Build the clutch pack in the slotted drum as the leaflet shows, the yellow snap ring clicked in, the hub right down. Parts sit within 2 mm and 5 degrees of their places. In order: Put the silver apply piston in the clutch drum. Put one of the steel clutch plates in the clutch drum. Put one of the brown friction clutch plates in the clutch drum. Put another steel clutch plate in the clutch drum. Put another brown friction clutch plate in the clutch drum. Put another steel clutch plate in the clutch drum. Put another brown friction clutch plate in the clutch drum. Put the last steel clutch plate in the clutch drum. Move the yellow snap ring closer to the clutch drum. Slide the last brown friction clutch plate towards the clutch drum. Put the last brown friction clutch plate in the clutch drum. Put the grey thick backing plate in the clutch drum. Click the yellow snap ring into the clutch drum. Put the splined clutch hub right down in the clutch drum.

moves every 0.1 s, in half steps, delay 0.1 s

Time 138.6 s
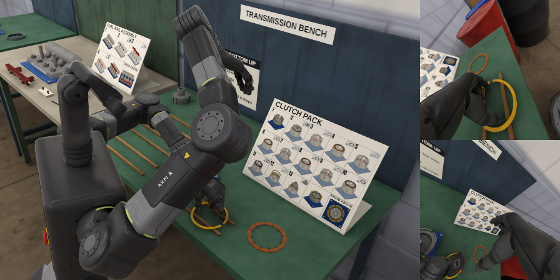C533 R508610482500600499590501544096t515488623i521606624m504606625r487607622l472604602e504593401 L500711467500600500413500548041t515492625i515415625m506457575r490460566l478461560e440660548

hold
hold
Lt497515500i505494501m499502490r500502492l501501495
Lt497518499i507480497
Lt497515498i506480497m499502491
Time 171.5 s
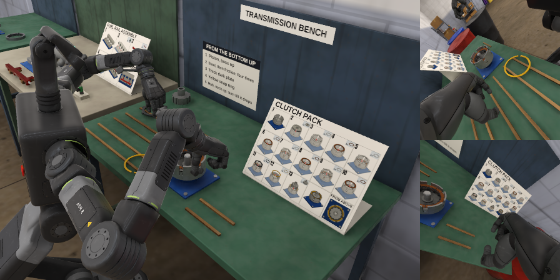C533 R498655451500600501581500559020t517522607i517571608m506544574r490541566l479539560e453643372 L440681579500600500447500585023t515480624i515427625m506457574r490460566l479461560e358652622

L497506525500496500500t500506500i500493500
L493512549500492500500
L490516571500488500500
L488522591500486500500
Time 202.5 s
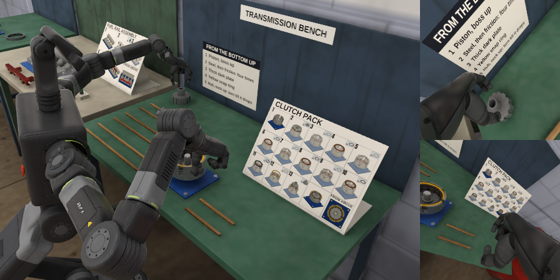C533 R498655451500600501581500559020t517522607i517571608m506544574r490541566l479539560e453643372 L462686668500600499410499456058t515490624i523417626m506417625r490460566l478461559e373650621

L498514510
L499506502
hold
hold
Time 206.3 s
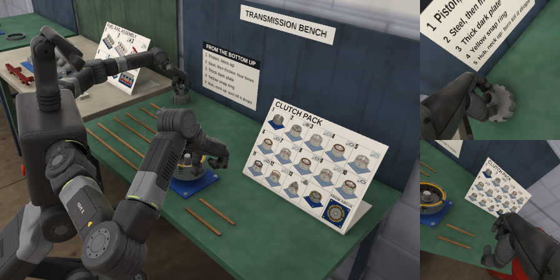C533 R498655451500600501581500559020t517522607i517571608m506544574r490541566l479539560e453643372 L462701671500600500410500456027t516474624i524432625m506431625r490460560l479460554e374656621

L498492499
L499482497i498514496r500499497l500499498
L500468483501504498500t502474491m500514495l500499498
L504452459501510498500t502470489i498516495m500516494
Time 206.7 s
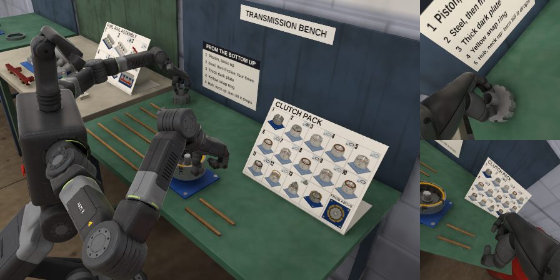C533 R498655452500600500581500559020t517522607i517571608m506544574r490541566l479539560e453643372 L462700671500600500410500457027t516474624i524433625m506431625r491459557l479459552e373655621

L506450429501518498500t503467487i497518495m500517493r499499499l500499499
L510452402500524500500t503465485i497518494m499518492
L510462388500530500500r499498499e475486505
L512466384500532500500t504466486
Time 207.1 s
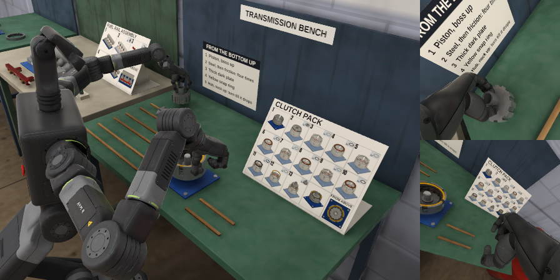C533 R498655451500600501581500559020t517522607i517571608m506544574r490541566l479539560e453643372 L464692653500600500404500471027t515474624i524433625m506431625r490458556l478458551e367653622

L512472384500532500500
L512470381498532499500
L510470383497530501500
L512470381499530502500
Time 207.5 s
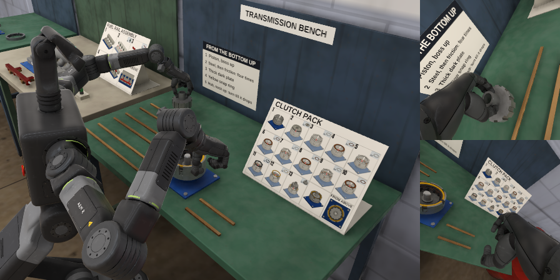C533 R498655451500600500581500559020t517522607i517571608m506544574r490541566l479539560e453643372 L466688630500600500400500493027t515474624i524433625m505431625r490457556l478458551e365652622

L513470383500532500500e516492499
L510472383498532499500e521490498
L510470383498532499500e527490497
L510472383500532500500e535492495
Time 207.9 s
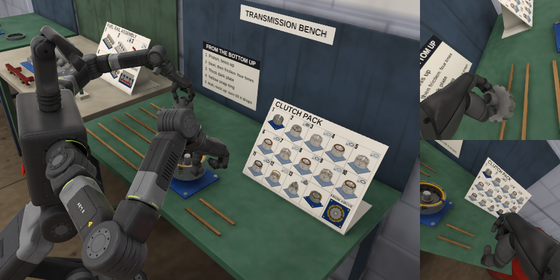C533 R498655451500600501581500559020t517522607i517571608m506544574r490541566l479539560e453643372 L469683606500600500401500516027t515474624i524433625m505431625r490457556l478458551e370651622

L510472383500532500500e543492494
L509472385500530500500e547492491
L510472383500530500500e555492487
L509470385498532499500e557490484
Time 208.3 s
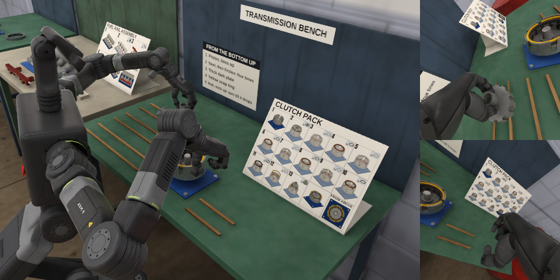C533 R498655451500600501581500559020t517522607i517571608m506544574r490541566l479539560e453643372 L471679582500600501407500537027t515474624i524433625m505431625r490457556l478458551e379649620

L509472385497532501500e562490480
L509472385500532500500e568488476
L510472383500530500500e571488471
L509474385500530500500e573486465
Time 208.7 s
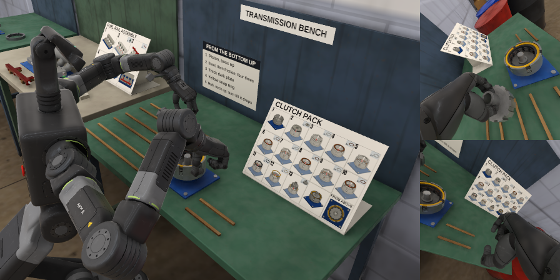C533 R498655451500600501581500559020t517522607i517571608m506544574r490541566l479539560e453643372 L474674559500600501418500557027t515474624i524433625m505431625r490457556l478458551e393647615

L508476384498532499500e575486459
L508480384498532499500e572488455
L509482389498530499500e571488450
L509482392500528500500
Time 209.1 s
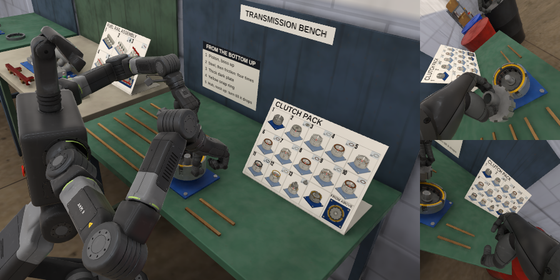C533 R498655451500600501581500559020t517522607i517571608m506544574r490541566l479539560e453643372 L477671535500600500432500574027t515474624i524433625m505431625r490457556l478458551e408645606

L507488405500526500500
L506494424498520499500
L501502450498514499500
L499506473498508499500
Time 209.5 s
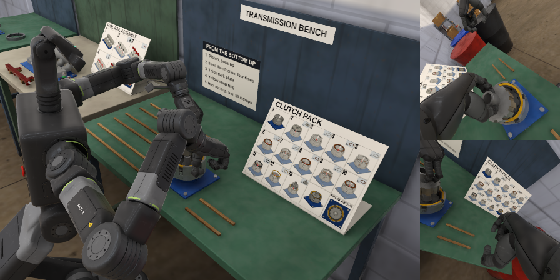C533 R499655451500600501581500559020t517522607i517571608m506544574r490541566l479539560e453643372 L478671518500600500444500583027t515474624i524433625m505431625r490457556l478458551e419644597

L497504491
L497500498t502466486
hold
hold
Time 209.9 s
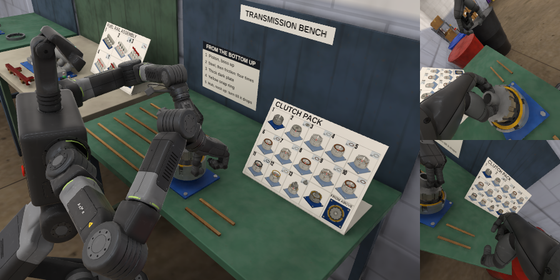C533 R498655451500600501581500559020t517522607i517571608m506544574r490541566l479539560e453643372 L478673517500600500445500584027t515474624i524433625m505431625r490457556l478458551e419645596

hold
hold
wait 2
L495494504
hold
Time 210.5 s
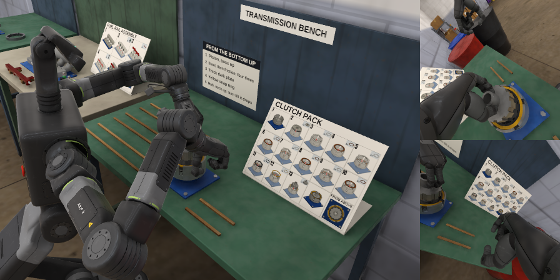C533 R498655451500600501581500559020t517522607i517571608m506544574r490541566l479539560e453643372 L478673517500600500445500584027t514474624i524433625m505431625r490457556l478458551e419646596

hold
L497492501
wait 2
L499498502500498500500
L499504502499496497500
L498510503
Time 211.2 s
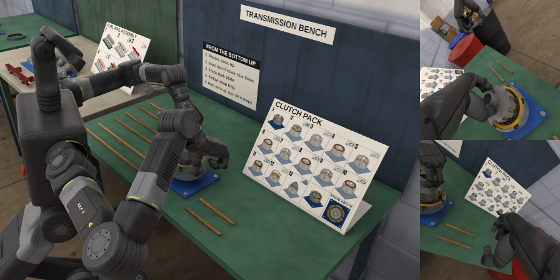C533 R498655451500600501581500559020t517522607i517571608m506544574r490541566l479539560e453643372 L478673517500600500444500583027t514474624i524433625m505431625r490457556l478458551e419646597

L496510502
L497510501
L497512501
L497514501
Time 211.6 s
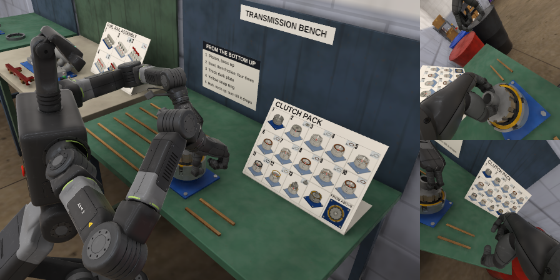C533 R498655451500600501581500559020t517522607i517571608m506544574r490541566l479539560e453643372 L479677517501600500444501583027t514474624i524433625m505431625r490457556l478458551e419648597

L496512502500498500500t504466486i498519494m500519492
L497506501500494500500
L497502501500492500500e498494503
L497500501e499494502
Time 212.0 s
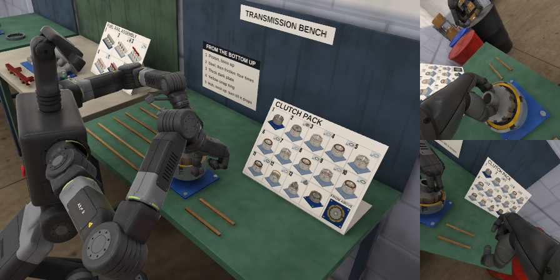C533 R498655451500600501581500559020t517522607i517571608m506544574r490541566l479539560e453643372 L479680517501600500442501581027t515474624i524433625m506431625r490457556l478458551e418649597

Le499498502
L497496501500506500500
L497498501500510500500
L497500501500512500500
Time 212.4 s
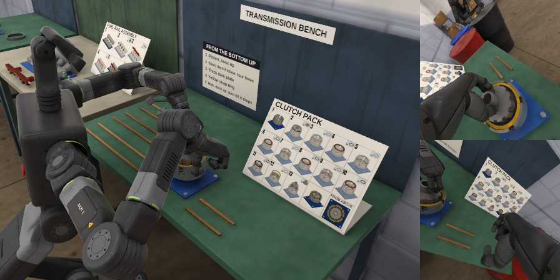C533 R498655451500600501581500559020t517522607i517571608m506544574r490541566l479539560e453643372 L479681517500600500442500582027t515474624i525433625m506431625r490457556l478458551e418650597

L497500501498512499500
L497498501
L496498502500500500500
L497498501501492498500
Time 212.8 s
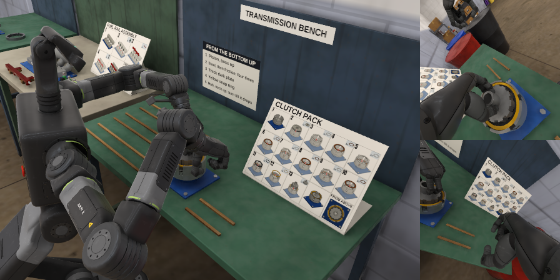C533 R498655451500600501581500559020t517522607i517571608m506544574r490541566l479539560e453643372 L479682517500600499448501585027t516474624i524433626m506432625r490457556l478458551e418651597

L497496501501490498500
L497496501500492500500
L497496501
Lt505465486m500518493
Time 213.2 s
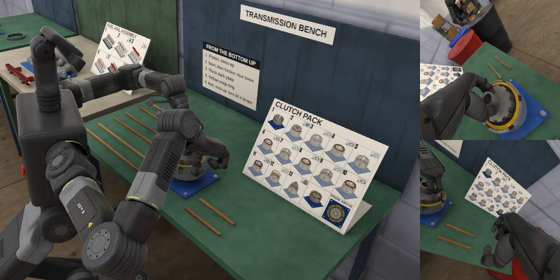C533 R498655451500600501581500559020t517522607i517571608m506544574r490541566l479539560e453643372 L478682517501600499443501582027t514474624i525434625m506432625r490457556l478458551e418651598

hold
hold
L497496501500492500500
L497498501500486500500
L497498501501488498500
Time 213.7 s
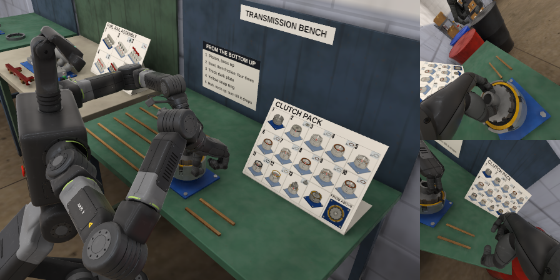C533 R498655451500600501581500559020t517522607i517571608m506544574r490541566l479539560e453643372 L479682517501600499439501579027t514475624i525434625m507431626r490457556l478458551e418650598

L497500501
L497500501500502500500t507465485i496517494m498518492
L497502501502506501500
L497500501500510500500
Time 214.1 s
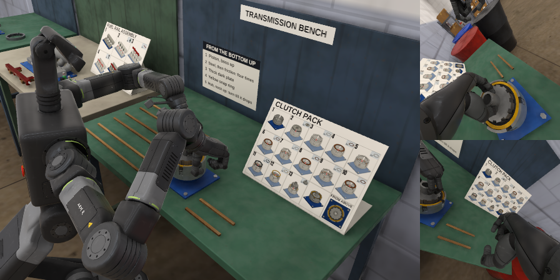C533 R498655451500600501581500559020t517522607i517571608m506544574r490541566l479539560e453643372 L478683517500600499439501579027t514474624i524434625m506431626r490457556l478458551e418651598

L499496502500512500500
L499498502e501498498
Le500494500
L498498503501496498500
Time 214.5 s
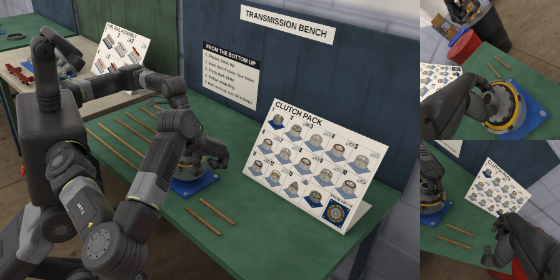C533 R498655451500600501581500559020t517522607i517571608m506544574r490541566l479539560e453643372 L479683517500600499443501582027t515474624i523433625m506432625r490457556l478458551e418651598

L497498501501490498500
hold
L499498502
hold
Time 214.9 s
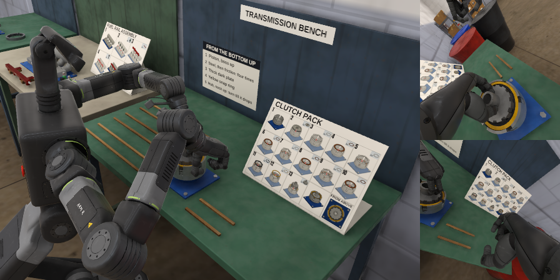C533 R498655451500600501581500559020t517522607i517571608m506544574r490541566l479539560e453643372 L478683517501600500440501580027t515474624i523434625m506432625r490457556l478458551e418650598

hold
L498498503500486500500t507462483i498520493m499520491
L498498503500474500500t507461483
L499498502500474500500t508461482i497521492
L499498502500482500500m499522490
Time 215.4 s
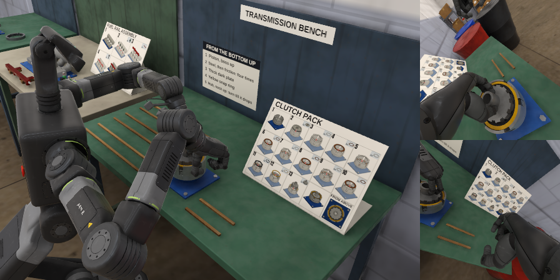C533 R498655451500600501581500559020t517522607i517571608m506544574r490541566l479539560e453643372 L478683517501600500431501572026t513474624i524434625m506431625r490457556l478458551e417649598

L499498504500496500500
L499498504500506500500
L499498504498518499500
L498498503498526499500
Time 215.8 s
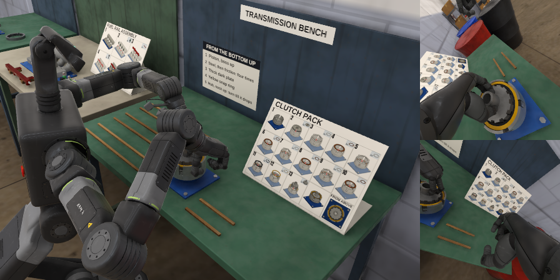C533 R498655451500600501581500559020t517522607i517571608m506544574r490541566l479539560e453643372 L478683517500600499433501574026t515474624i524434625m504431625r490457556l478458551e417650598

L499498502500530500500
L497498501501530498500
L497498501500524500500
L497498501500516500500
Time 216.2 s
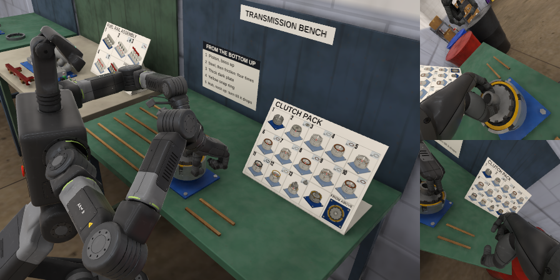C533 R498655451500600501581500559020t517522607i517571608m506544574r490541566l479539560e453643372 L479683517501600499449501586026t520474624i523433625m504433625r490457556l478458551e418652597

L496498502500504500500t501462483m501519491
L494498501500492500500e497492505
L494498501500480500500e495488507
L496498502500474500500
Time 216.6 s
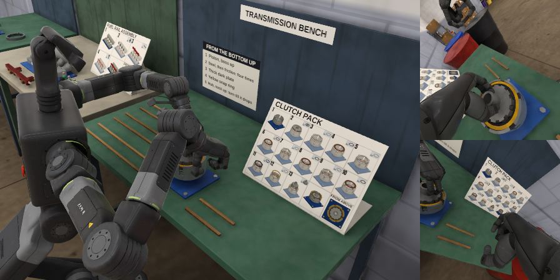C533 R498655451500600501581500559020t517522607i517571608m506544574r490541566l479539560e453643372 L479684517500600500446501584026t519474624i523433625m504433625r490457556l478458551e418651598

L497498501498480499500t501462483m501520491
hold
hold
hold
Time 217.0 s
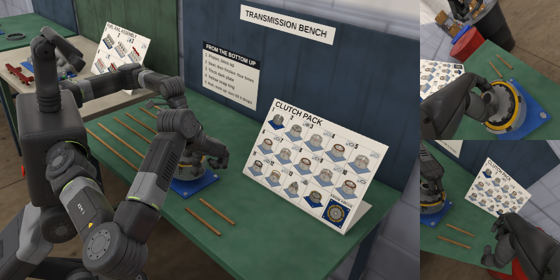C533 R498655451500600501581500559020t517522607i517571608m506544574r490541566l479539560e453643372 L479684517501600499439501580026t516473624i523433625m505431625r490457556l478458551e418650598

L497498501500488500500
L497498501500476500500
L498498503501472498500
L498498503501474498500
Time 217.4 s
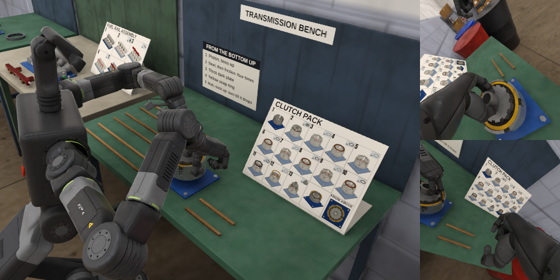C533 R498655451500600501581500559020t517522607i517571608m506544574r490541566l479539560e453643372 L478684517501600499430501571026t513473624i524434625m506430626r490457556l478458551e417649598

L499498502500482500500
L501498503500494500500e500492500
L499498504500508500500e501496498
L499498504500518500500e500502500
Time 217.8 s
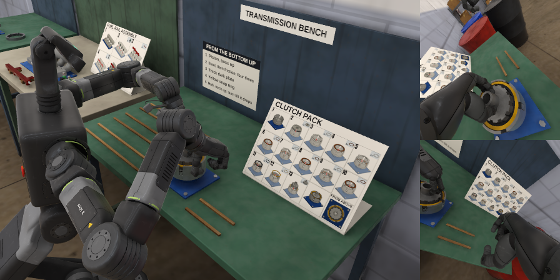C533 R498655451500600501581500559020t517522607i517571608m506544574r490541566l479539560e453643372 L478684517501600500427501568026t512473623i524434625m506430626r490457556l478458551e417648599

L499498502500522500500
L499498502500522500500
L498498503500522500500
L499498502500522500500
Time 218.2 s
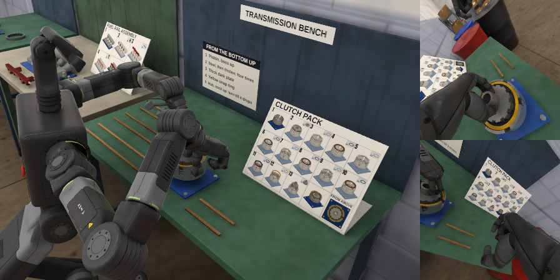C533 R498655451500600501581500559020t517522607i517571608m506544574r490541566l479539560e453643372 L479684517500600500438501578026t516473624i523433625m506431626r490457556l478458551e418649598

L497498501500520500500
L496498502500520500500
L494498501498522499500
L496498499498522499500
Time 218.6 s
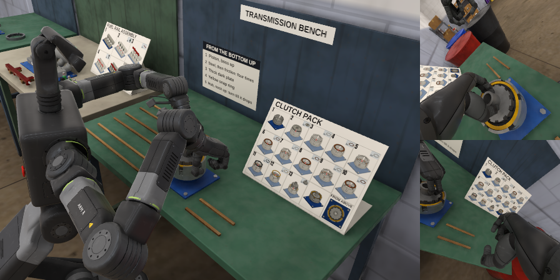C533 R498655451500600501581500559020t517522607i517571608m506544574r490541566l479539560e453643372 L479684517500600499450501586026t519474624i523433625m505433625r490457556l478458551e418651597

L494498501500524500500
L494498501500524500500t498462483
L496498499500518500500
L494498501500506500500
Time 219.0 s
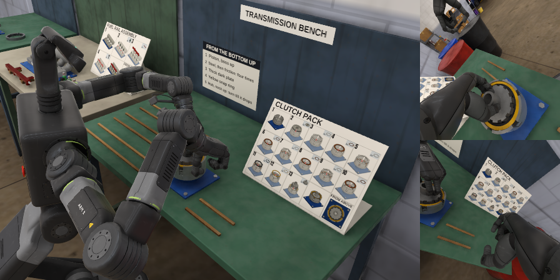C533 R498655451500600501581500559020t517522607i517571608m506544574r490541566l479539560e453643372 L479684517500600499463501593025t521474624i523434625m505433625r490457556l478458551e420653596

L496498502500492500500t496462483i498520493
L496498502500482500500
L497498501500478500500e492488509
L499498502500478500500t497462483
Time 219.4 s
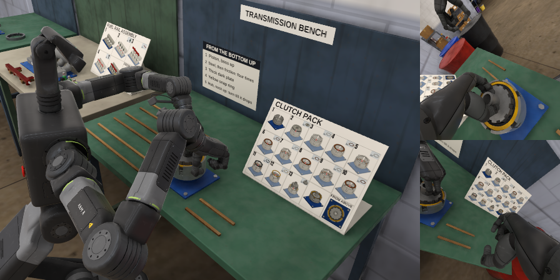C533 R498655451500600501581500559020t517522607i517571608m506544574r490541566l479539560e453643372 L478684517500600499454501589025t518473624i524435625m505432625r490457556l478458551e419652597

L499498502501478498500
L499498502499480497500
L501498503
L501498503500496500500
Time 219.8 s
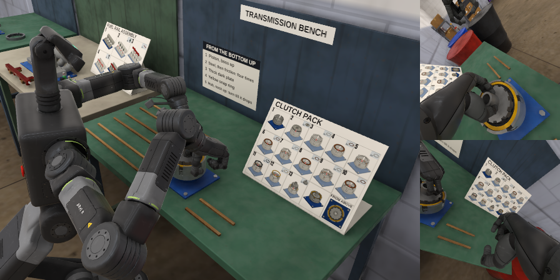C533 R498655451500600501581500559020t517522607i517571608m506544574r490541566l479539560e453643372 L478684517501600499443501582025t514473624i524436625m505431625r490457556l478458551e418650598

L502498504t502463484m500522490
hold
L501498503500498500500
L501498503500488500500
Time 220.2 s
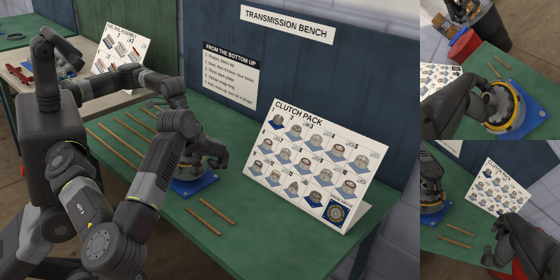C533 R498655451500600501581500559020t517522607i517571608m506544574r490541566l479539560e453643372 L478684517500600500442501582025t514473624i524436625m506431625r490457556l478458551e418650598

L501498503500478500500
L499498502500474500500
L499498502501474498500t505462484
L501498503501474498500
